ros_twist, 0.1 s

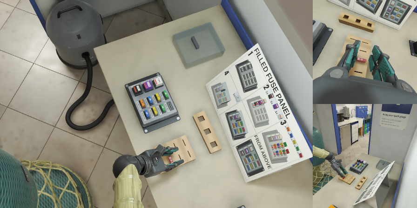R 687 -189 80, 73 -7 -68, -9 -100 0, 36. Camera 495 -358 1297, 18 29 -94, 88 -47 2

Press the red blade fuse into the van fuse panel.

twist: {linear: {x: -0.008, y: -0.011, z: -0.062}, angular: {x: 0.00, y: 0.00, z: 0.00}}
gripper: {position: 0.036}
